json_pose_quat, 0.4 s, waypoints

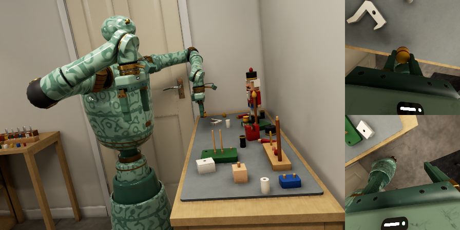R 365 -434 1092, 0 0 -100, 0 -100 0, 110. L 378 217 908, 1 0 -100, 21 -98 0, 33. Base. Camera 791 -1133 1255, -39 89 -23, 92 36 -15
{"right": {"position": [0.365, -0.434, 1.092], "rotation": [0.001, 1.000, 0.001, 0.000], "gripper": 0.110}, "left": {"position": [0.378, 0.217, 0.908], "rotation": [0.000, 0.995, 0.104, 0.005], "gripper": 0.033}, "base": [0.000, 0.000, 0.000]}

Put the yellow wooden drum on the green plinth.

{"right": {"position": [0.366, -0.435, 1.091], "rotation": [0.000, 1.000, 0.000, 0.000]}, "left": {"position": [0.379, 0.216, 0.908], "gripper": 0.023}, "base": [0.031, -0.019, -0.117]}
